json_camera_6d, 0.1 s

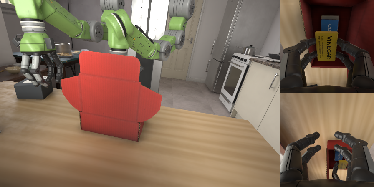R -314 -43 482, 1 94 35, 20 -35 92, 34, tips 19 -25 146, 18 25 146, -18 25 147, -18 -25 146. L -89 18 546, -9 91 39, -19 37 -91, 44, tips 19 28 146, 18 -32 146, -18 -32 146, -18 29 146. Base. Camera 1103, 9 -91 -40
{"right": {"position": [-0.314, -0.043, 0.482], "rotation": [-0.980, -0.060, 0.189, 0.198, -0.348, 0.916], "gripper": 0.034, "thumb": [0.019, -0.025, 0.146], "index": [0.018, 0.025, 0.146], "middle": [-0.018, 0.025, 0.147], "ring": [-0.018, -0.025, 0.146]}, "left": {"position": [-0.089, 0.018, 0.546], "rotation": [0.977, 0.160, -0.140, -0.191, 0.372, -0.909], "gripper": 0.044, "thumb": [0.019, 0.028, 0.146], "index": [0.018, -0.032, 0.146], "middle": [-0.018, -0.032, 0.146], "ring": [-0.018, 0.029, 0.146]}, "base": [0.000, 0.000, 0.000]}

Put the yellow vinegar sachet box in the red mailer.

{"right": {"position": [-0.314, -0.043, 0.482], "rotation": [-0.980, -0.061, 0.189, 0.198, -0.347, 0.917], "gripper": 0.034, "thumb": [0.019, -0.025, 0.146], "index": [0.018, 0.025, 0.146], "middle": [-0.018, 0.025, 0.147], "ring": [-0.018, -0.025, 0.146]}, "left": {"position": [-0.091, 0.038, 0.548], "rotation": [0.977, 0.160, -0.140, -0.191, 0.371, -0.909], "gripper": 0.030, "thumb": [0.019, 0.014, 0.143], "index": [0.018, -0.012, 0.141], "middle": [-0.018, -0.011, 0.141], "ring": [-0.018, 0.010, 0.140]}, "base": [0.000, 0.000, 0.000]}
